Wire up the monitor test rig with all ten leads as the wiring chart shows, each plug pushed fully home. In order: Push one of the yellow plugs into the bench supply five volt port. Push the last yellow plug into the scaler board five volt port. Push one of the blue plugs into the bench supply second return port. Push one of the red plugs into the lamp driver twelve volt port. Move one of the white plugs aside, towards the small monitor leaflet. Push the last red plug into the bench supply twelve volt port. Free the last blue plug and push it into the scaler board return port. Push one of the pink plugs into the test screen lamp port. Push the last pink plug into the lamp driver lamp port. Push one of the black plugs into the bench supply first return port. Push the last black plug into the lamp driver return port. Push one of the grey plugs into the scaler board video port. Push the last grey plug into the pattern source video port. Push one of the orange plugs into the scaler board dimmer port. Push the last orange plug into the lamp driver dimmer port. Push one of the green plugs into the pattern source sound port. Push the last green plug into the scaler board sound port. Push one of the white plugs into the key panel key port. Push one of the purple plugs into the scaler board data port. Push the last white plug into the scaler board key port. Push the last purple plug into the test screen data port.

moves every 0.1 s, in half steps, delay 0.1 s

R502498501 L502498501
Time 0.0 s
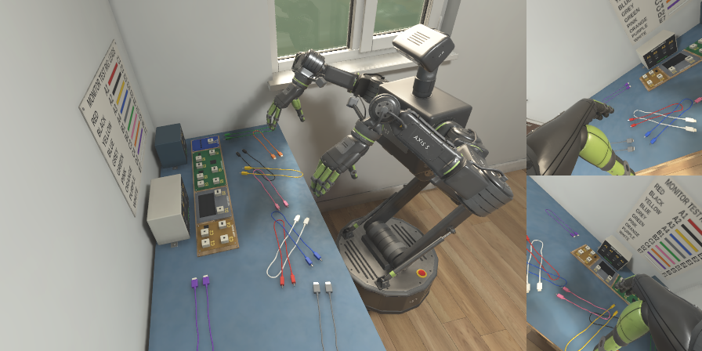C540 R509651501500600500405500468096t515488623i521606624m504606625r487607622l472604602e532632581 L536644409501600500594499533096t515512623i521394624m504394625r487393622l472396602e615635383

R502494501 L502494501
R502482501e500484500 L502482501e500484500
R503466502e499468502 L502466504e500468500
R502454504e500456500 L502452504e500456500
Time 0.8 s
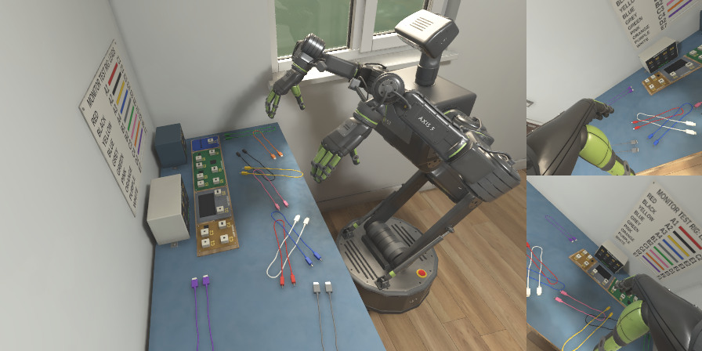C540 R509638501500600500405500468096t515488623i521606624m504606625r487607622l472604602e532620580 L536631409501600500595499533096t515512623i521394624m504394625r487393622l472396602e614624384

R503456502e500458500 L503454502e500456500
R503456502e500458500 L503456502e500458500
R502456501e500460500 L503456502e500460500
R502460501e500462500 L500460503e498462499
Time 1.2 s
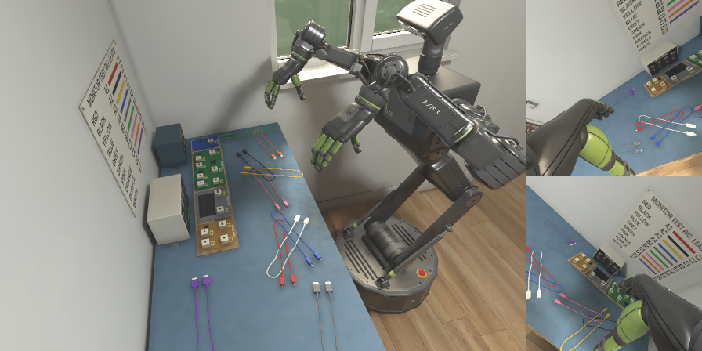C540 R509629501500600500405500468096t515488623i521606624m504606625r487607622l472604602e532611580 L536622409501600500595499533096t515512623i521394624m504394625r487393622l472396602e614615384

R503468502e499466502 L500468503e501466498
R502482504e498478503 L502482501e502476497
R500494503
hold
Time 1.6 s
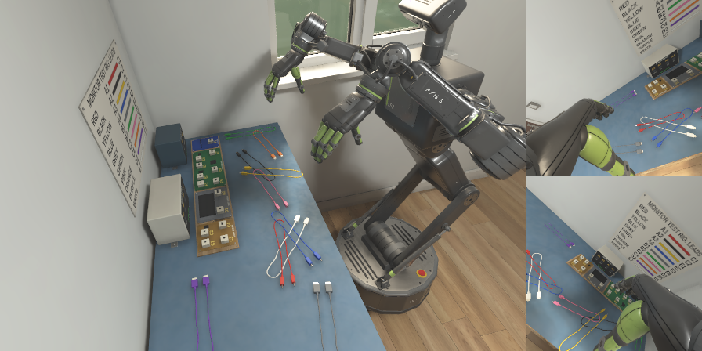C540 R509623502500600500405500468096t515488623i521606624m504606625r487607622l472604602e532604581 L536616409501600500594499533096t515512623i521394624m504394625r487393622l472396602e615607383

hold
hold
L502496504
Lm500502500
Li498500500m500519499r500511501l500502501
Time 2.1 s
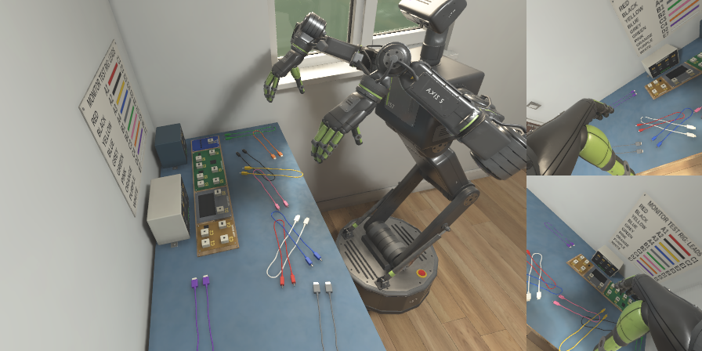C540 R509624501500600500405500468096t515488623i521606624m504606625r487607622l472604602e532604581 L536616409501600500594499533096t515512623i521394624m504394625r487393622l472396602e615607383

Li496500500m500544485r500542494l502524507
Li495500500m501554462r502563467l506554496
Lm502540457r503549448l507560468
Li498500500m502516470r502522458l505537455
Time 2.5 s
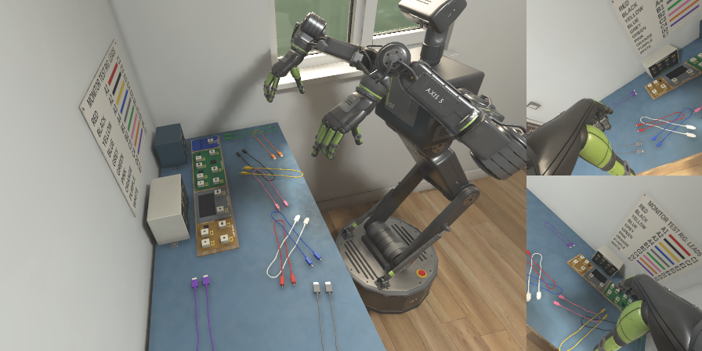C540 R509623501500600500405500468096t515488623i521606624m504606625r487607622l472604602e532604581 L536616409501600500594499533076t515512623i517395624m505448598r489451601l476439605e615607383

Lm501504488r501503481l501510466
Lm500501494l500500486
Lm500500496r500500498l500498495
Rm500498500 Lm500500497r500499496l500499497
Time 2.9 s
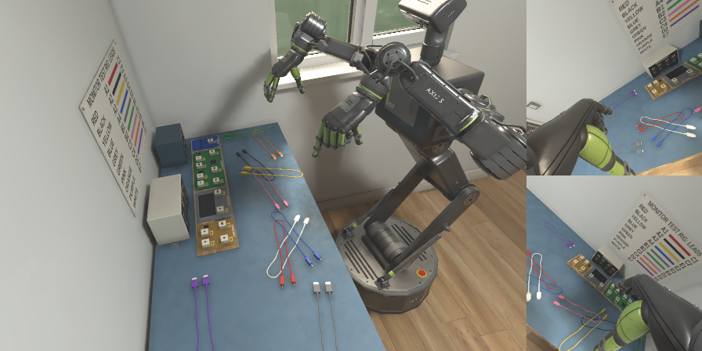C540 R509623501500600500405500468096t515488623i521606624m504606625r487607622l472604602e532604581 L536616409501600500595499533072t515512623i515395624m506457577r490461570l478462563e615607383

Ri498500500m500481499r500489501l500498501
Ri496500500m500456485r500458494l502476507 Lr500500498
Ri495500500m502446462r502437467l506446496 Lr500500499
Rm502460457r503451448l507440468
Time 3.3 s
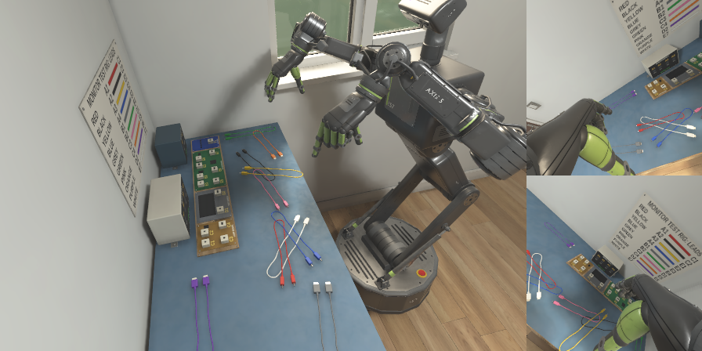C540 R509623501500600500405500468085t515488623i518605624m504571617r487575620l473588608e532604581 L536616409501600500595499533072t515512623i515394624m506456575r490460567l478461560e615607383

Ri498500500m502484470l505463455
Rl501490466
Rm500499494l500500486
Rm500500496r500500495l500501494
